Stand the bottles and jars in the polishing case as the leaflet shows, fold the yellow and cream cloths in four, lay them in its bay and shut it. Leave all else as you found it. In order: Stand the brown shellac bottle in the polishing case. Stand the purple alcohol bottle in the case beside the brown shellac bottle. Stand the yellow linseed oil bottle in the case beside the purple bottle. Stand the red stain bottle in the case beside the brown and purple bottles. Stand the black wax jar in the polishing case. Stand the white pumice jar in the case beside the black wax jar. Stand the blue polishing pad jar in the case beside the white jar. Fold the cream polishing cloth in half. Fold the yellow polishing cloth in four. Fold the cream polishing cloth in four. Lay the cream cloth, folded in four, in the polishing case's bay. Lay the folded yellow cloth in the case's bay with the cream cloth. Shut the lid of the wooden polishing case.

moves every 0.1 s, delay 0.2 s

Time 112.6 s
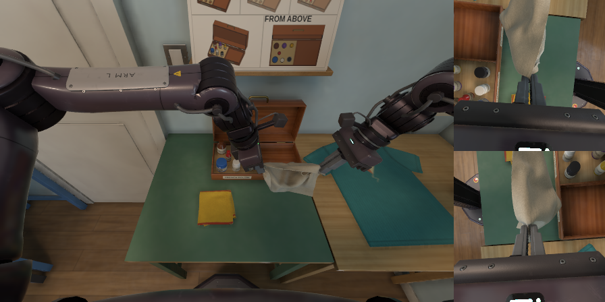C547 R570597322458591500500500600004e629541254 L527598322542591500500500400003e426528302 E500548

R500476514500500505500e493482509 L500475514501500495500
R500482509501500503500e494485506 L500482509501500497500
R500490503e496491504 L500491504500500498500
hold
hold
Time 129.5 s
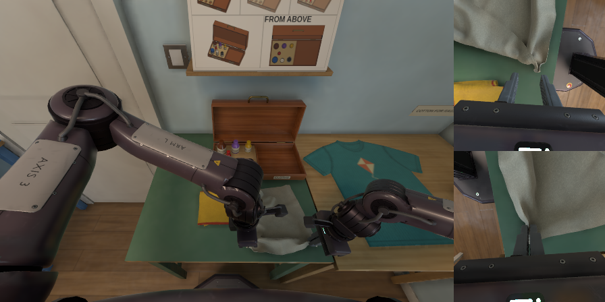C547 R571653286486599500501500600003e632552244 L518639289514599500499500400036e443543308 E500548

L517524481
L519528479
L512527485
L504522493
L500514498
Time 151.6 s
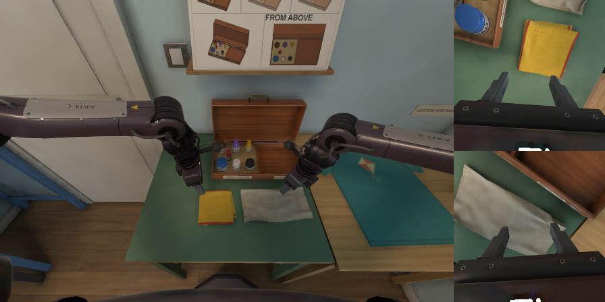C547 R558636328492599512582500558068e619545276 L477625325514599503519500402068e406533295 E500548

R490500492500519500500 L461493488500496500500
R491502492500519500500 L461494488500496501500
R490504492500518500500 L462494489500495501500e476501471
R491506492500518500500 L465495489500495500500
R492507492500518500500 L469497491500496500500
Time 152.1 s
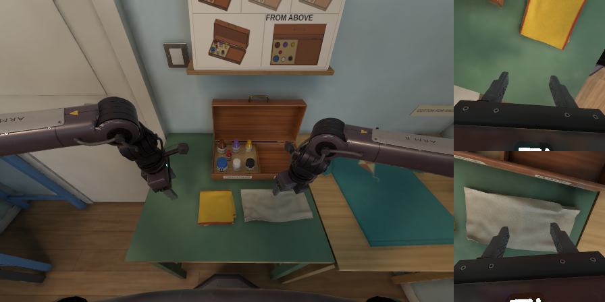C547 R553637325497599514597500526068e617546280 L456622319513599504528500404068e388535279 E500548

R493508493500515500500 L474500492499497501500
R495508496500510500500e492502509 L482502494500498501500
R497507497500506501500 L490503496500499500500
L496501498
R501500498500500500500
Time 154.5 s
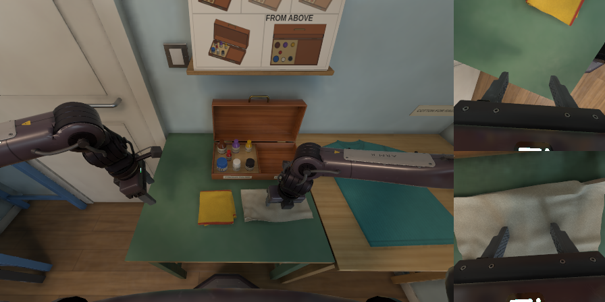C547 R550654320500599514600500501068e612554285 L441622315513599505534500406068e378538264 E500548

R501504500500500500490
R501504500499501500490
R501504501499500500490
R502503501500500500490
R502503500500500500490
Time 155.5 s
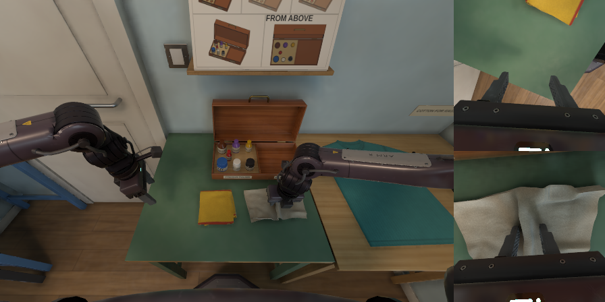C547 R550655322500599514600500502030e612555285 L441622316513599505534500406068e378538265 E500548

R501503500500500500492
R501503501
R501503501500500500493
R501503501500500500493
R501503501500500500495
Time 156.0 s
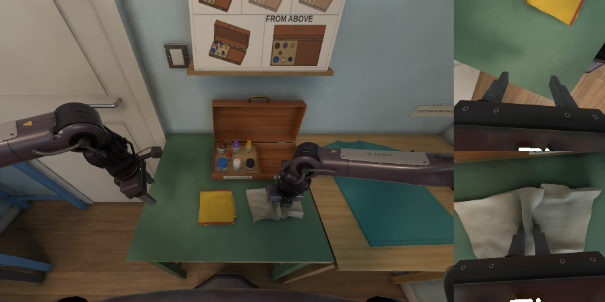C547 R550655322500599514600500502013e612554286 L441622316513599505534500406068e379538265 E500548

R501503501501500500495
R501503501
hold
hold
hold
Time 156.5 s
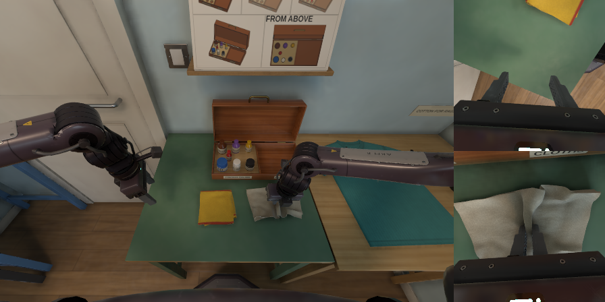C547 R550655323500599514600500502009e611554286 L441622316513599505534500406068e379538265 E500548

R501492500500498500500
R501481500499495501500
R500472500499493501500
R500469498499492501500
R500472498499493501500
R500479498499494500500
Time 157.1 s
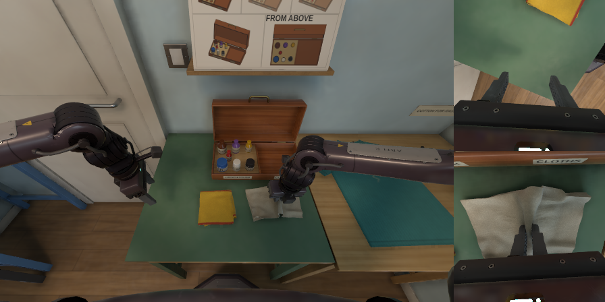C547 R550648323498599513600501508008e613551284 L441622315513599505534500406068e378538264 E500548

R500488499
R500496500
hold
hold
hold
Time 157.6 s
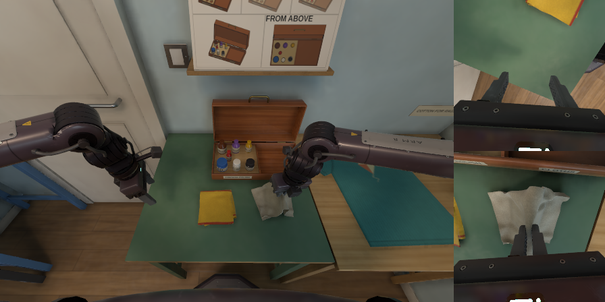C547 R550639323496599512599502517008e615547282 L441622315513599505534500406068e378538264 E500548

R500497496500496501500
R500494493499492502500e504494495
R501490490499489502500
R501488487498486502500
R501487486498484502500
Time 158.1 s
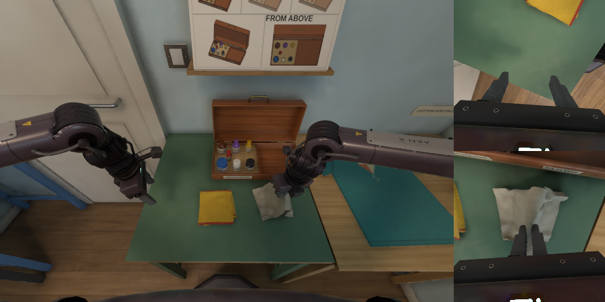C547 R550637321494599510597503525008e616546281 L441622315513599505534500406068e378538264 E500548

R501487486498483502500
R501486486498483502500
R501486486498484502500
R501486486498484502500
R501486485497483502500
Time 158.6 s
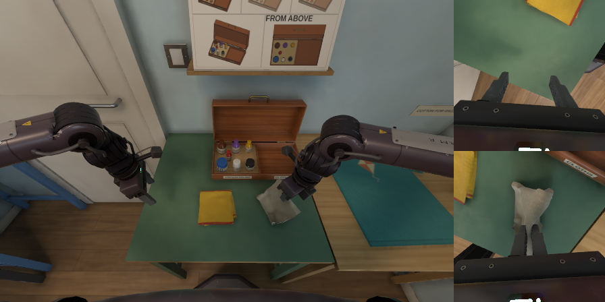C547 R550630314488599504584508553008e620544275 L441622315513599505534500406068e378538264 E500548

R501487485497483502500e502490495
R501487486498483502500e501486495
R501488485498484502500e501490495
R502491483498484502500e500492495
R503495481498483502500e500493495
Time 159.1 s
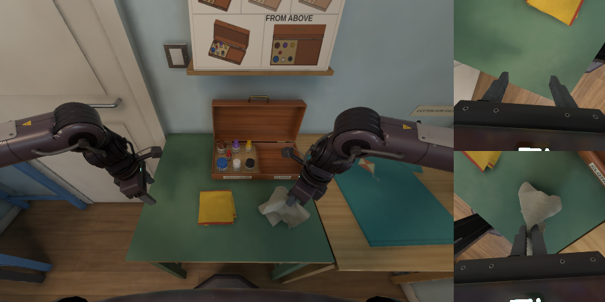C547 R551622307484599495563514577008e622540271 L441622315513599505534500406068e378538264 E500548

R503499480498483502500e502496495
R503502479498483502500
R503502479498484502500
R503502479497484502500
R504502479497483502500
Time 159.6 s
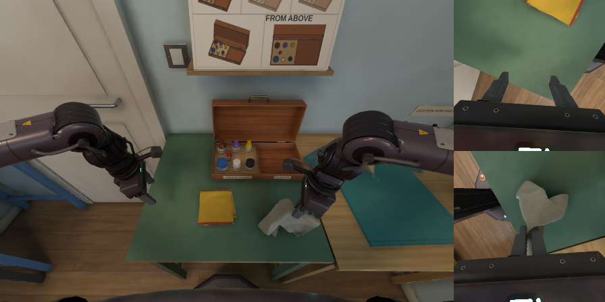C547 R552621296483598486534519592007e624537267 L441622316513599505534500406068e378538265 E500548

R504502479498484502500
R503502481499486501500
R502501485499489501500
R501500490499492501500
R501500495
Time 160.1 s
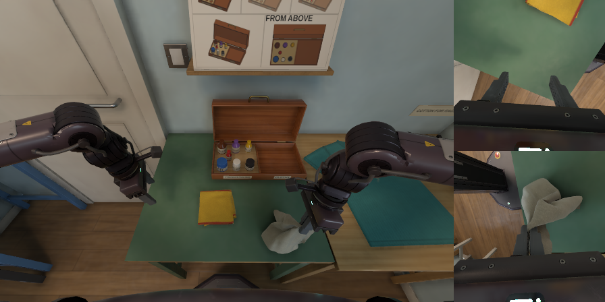C547 R554622286485596478506523597002e625539264 L441622316513599505534500406068e378538265 E500548

R501500498500499500500
hold
hold
hold
hold
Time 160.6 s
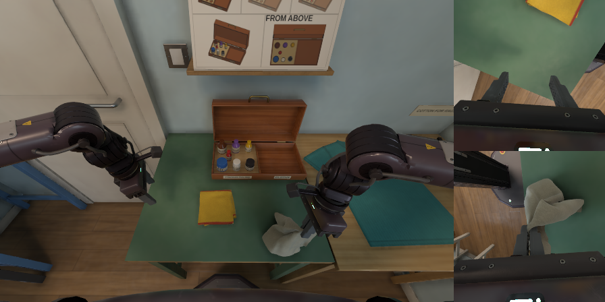C547 R554623284486596476501524597002e626539264 L441622316513599505534500406068e378538265 E500548

hold
hold
hold
hold
hold
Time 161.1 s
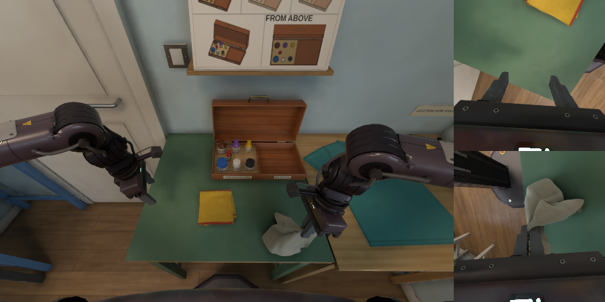C547 R554623284486596476501524597002e626539264 L441622316513599505534500406068e378538265 E500548

hold
hold
hold
hold
hold
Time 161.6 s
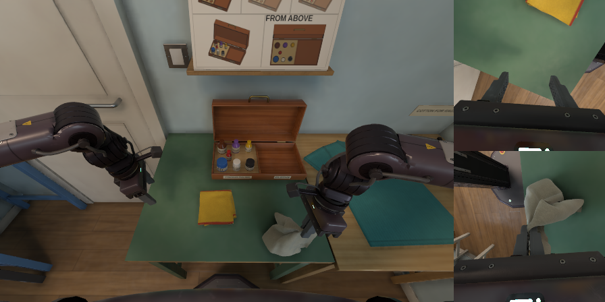C547 R554623284486596476501524597002e626539264 L441622316513599505534500406068e378538265 E500548

R499499500
R498495504503500501500
R496489509506500502500
R494483515509500503500
R492479520512500503500
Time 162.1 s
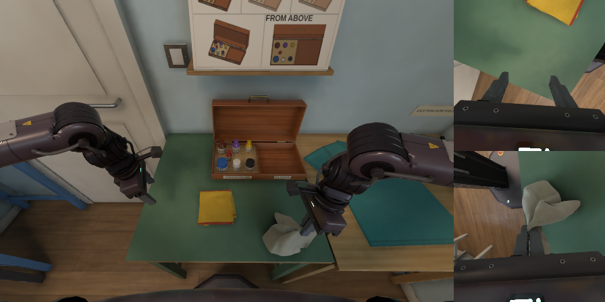C547 R554621286485597479501521598002e626539264 L441622316513599505534500406068e378538264 E500548

R490475524512500504500
R488471526511500505500e498490498
R486469524507500505500e496487503
R484469521503500505500e494486508
R482469520501500506500
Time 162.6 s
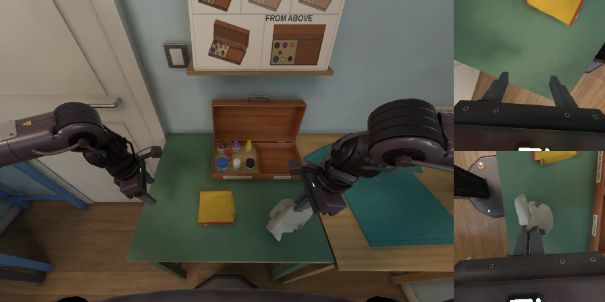C547 R548608298478597499500501600002e627536261 L441622316513599505534500406068e378538265 E500548

R480469519500500506500
R476472516500500505500
R470476513500500505500
R467479510500500505500
R467482508500501504500
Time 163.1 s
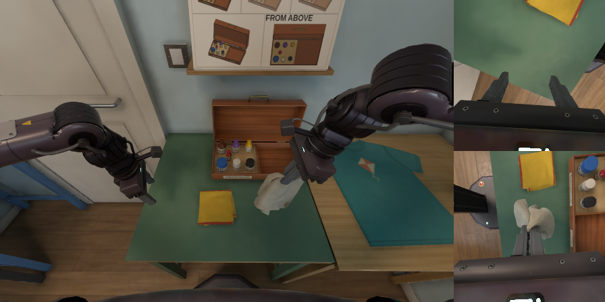C547 R536592309468595500500500600002e622528267 L441622316513599505534500406068e378538265 E500548

R473486506501500503500e485489515
R481490504501500502500e489491510
R491494502500500502500
hold
hold
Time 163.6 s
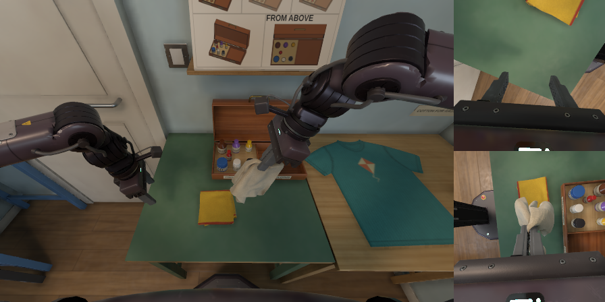C547 R522584313463593500500500600002e614522275 L442622315513599505534500406068e379538264 E500548

hold
hold
hold
B500498500
R500499499 B500489500
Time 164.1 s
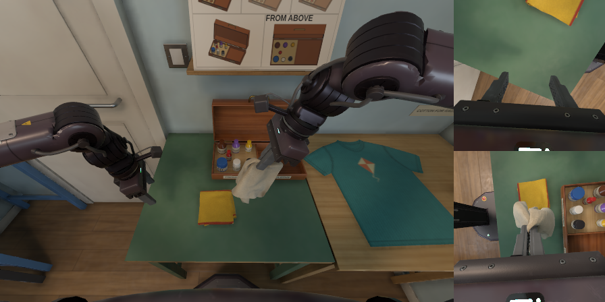C547 R522584313462593500500500600002e614523276 L441622315513599505534500406068e378538264 E500548

B500474499
B500460498
B500452498
B500452498
B500459498
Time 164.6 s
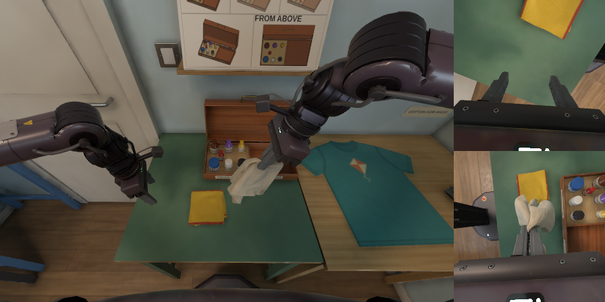C547 R523584313463593500500500600002e613523275 L443622316514599505534500406068e378538265 E500548

R494499498 B500473499
B500490500
hold
hold
hold
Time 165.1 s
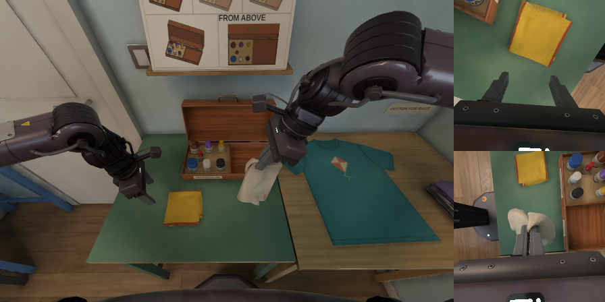C547 R521584313462592500500500600002e611522276 L440622315513599505534500406068e376538264 E500548

hold
hold
hold
hold
hold
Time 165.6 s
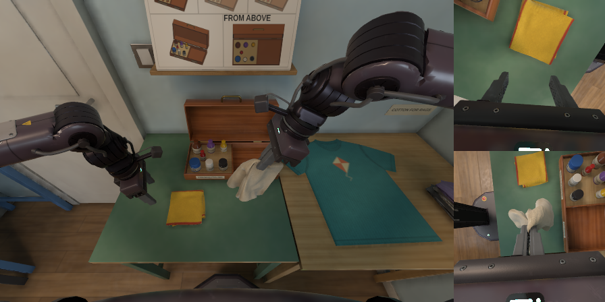C547 R522584313462593500500500600002e613523276 L441622315513599505534500406068e378538264 E500548

hold
hold
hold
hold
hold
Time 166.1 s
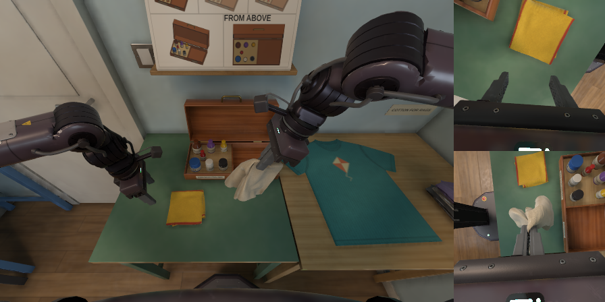C547 R522584313462593500500500600002e614523276 L441622315513599505534500406068e378538264 E500548

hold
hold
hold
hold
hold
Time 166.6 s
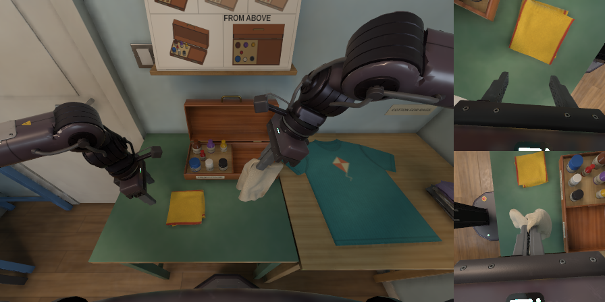C547 R522584313462593500500500600002e614523276 L441622315513599505534500406068e378538264 E500548

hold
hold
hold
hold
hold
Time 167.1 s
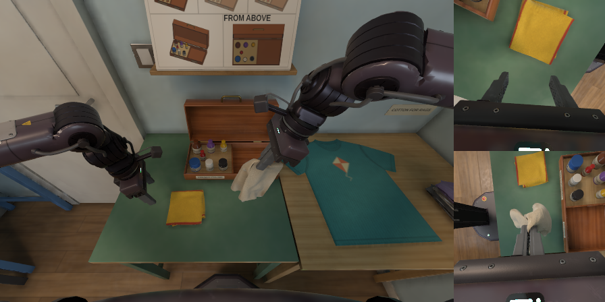C547 R522584313462593500500500600002e614523276 L441622315513599505534500406068e378538264 E500548

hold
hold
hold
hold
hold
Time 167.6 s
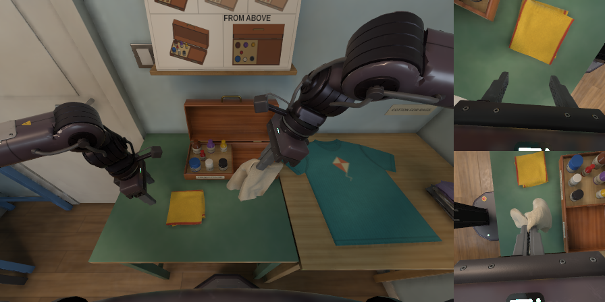C547 R522584313462593500500500600002e614523276 L441622315513599505534500406068e378538264 E500548

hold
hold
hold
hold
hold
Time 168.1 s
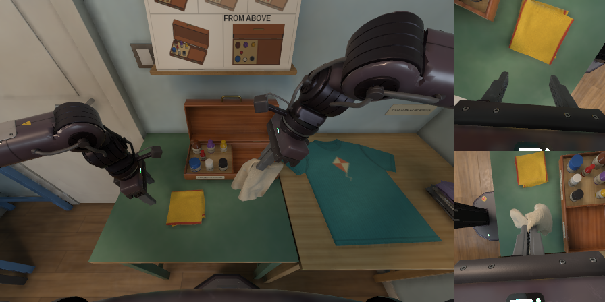C547 R522584313462593500500500600002e614523276 L441622315513599505534500406068e378538264 E500548

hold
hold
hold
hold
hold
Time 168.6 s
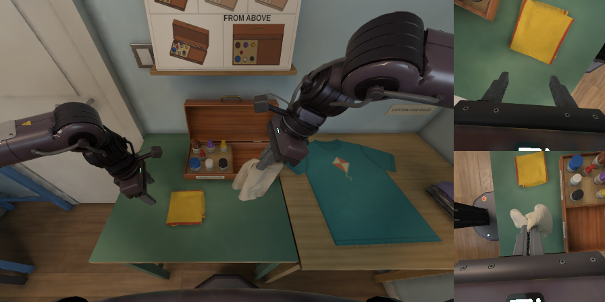C547 R522584313462593500500500600002e614523276 L441622315513599505534500406068e378538264 E500548

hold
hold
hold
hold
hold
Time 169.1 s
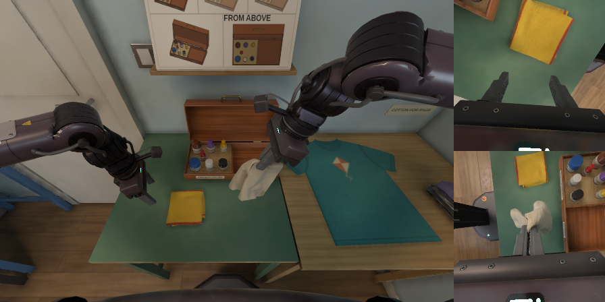C547 R522584313462593500500500600002e614523276 L441622315513599505534500406068e378538264 E500548

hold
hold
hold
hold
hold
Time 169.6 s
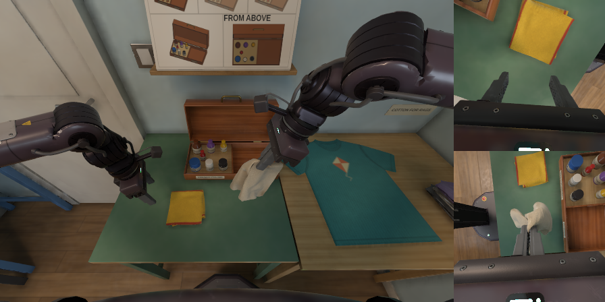C547 R522584313462593500500500600002e614523276 L441622315513599505534500406068e378538264 E500548

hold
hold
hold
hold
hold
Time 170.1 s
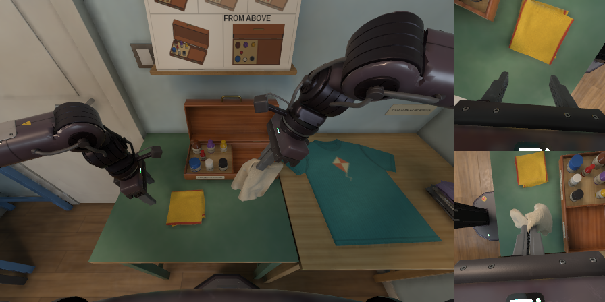C547 R522584313462593500500500600002e614523276 L441622315513599505534500406068e378538264 E500548

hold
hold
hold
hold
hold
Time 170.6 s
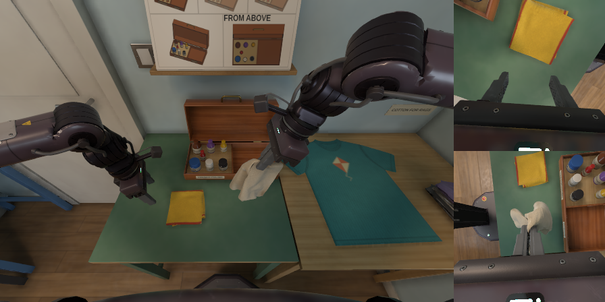C547 R522584313462593500500500600002e614523276 L441622315513599505534500406068e378538264 E500548

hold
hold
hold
L507498499501501498482
L515497499501503495500
L523497499501505491500
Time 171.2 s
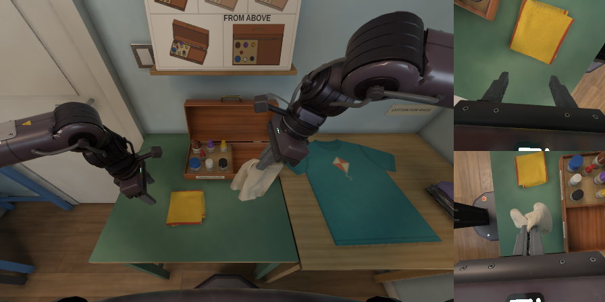C547 R522584313462593500500500600002e614523276 L442622316514599505534500406068e378538264 E500548

L529496500502506489500
L533495500503507487500
L536495499503508486500
L536494499503508485500
L536494499502508485500e501502504
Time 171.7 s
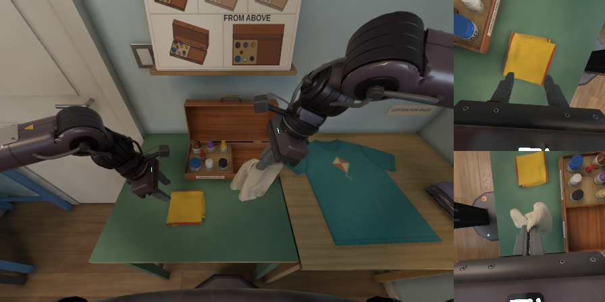C547 R522584313462593500500500600002e614523276 L456620316533594506523498403050e378540264 E500548

L536494499502508486500
L536494499503508486500
L533494499503507487500
L528495499502506488500
L521496499501505491500
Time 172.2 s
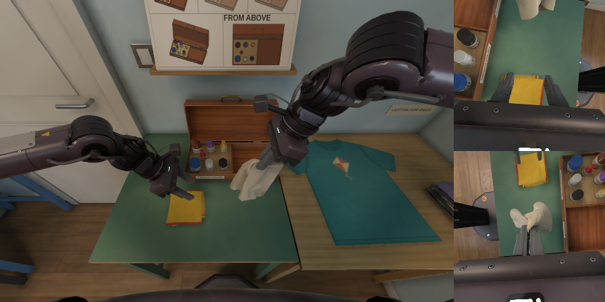C547 R522584313462593500500500600002e614522276 L476618316557582503507498400050e379542267 E500548

L514497498501503494500
L507498498
hold
L500499499
hold
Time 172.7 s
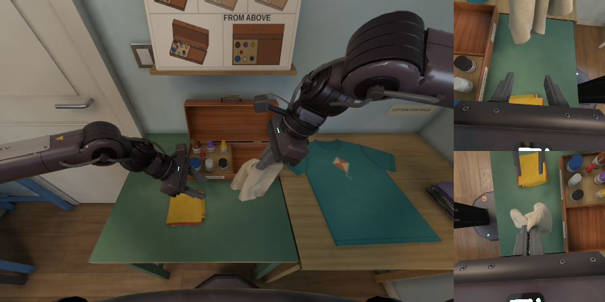C547 R522584313462593500500500600002e614522276 L485616315567574500500500400050e380544270 E500548

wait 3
R500490499 L504499499501499496490
R500481499 L508498499502498491500
R500477498 L511496498502498487500
R500476498 L514495498503497485500
R500476499 L515495499503497483500
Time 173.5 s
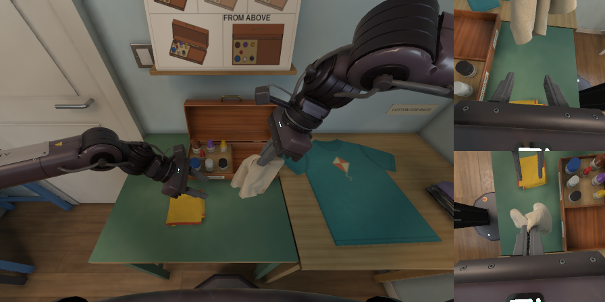C547 R522578313462593500500500600002e613521275 L487616315573568503502501400042e379546268 E500548

R500476499e495484495 L515495499503497483500e498510495
R500476499e494481492 L515495500503496483500e499510497
R501475499e494484493 L515494499503496482500e500513499
R501475499e494485493 L514494499503496482500
R500476499e493482492 L514494499503496482500
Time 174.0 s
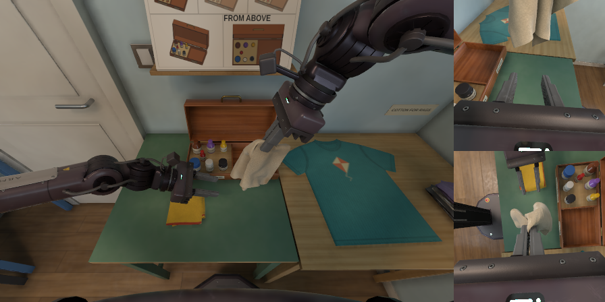C547 R522565313462593500500500600002e611514272 L495613316590542511510505401040e377552264 E500548

R500479499e493482490 L514494499503497482500
R500482499e493484490 L514494499503497483500
R501489499 L514494498503496483500
L513494499503496482500
L513494499503496482500
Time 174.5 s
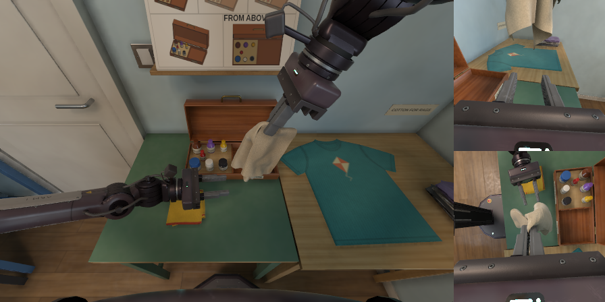C547 R522554313462593500500500600002e608505267 L503610316598509518518506402040e379561266 E500548

L513494499503496483500
L512494498503496483500
L511493498503496482500
R500499498 L511494498503497483500
L510495498502497484500e524531506
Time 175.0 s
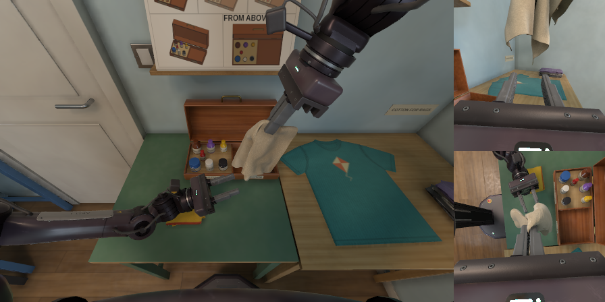C547 R522554313462593500500500600002e608505266 L510607315594475525526503404040e387577271 E500548

L508496499502497487500
L505497499502498491500
L502498498
L500499498500499499500
L500499499
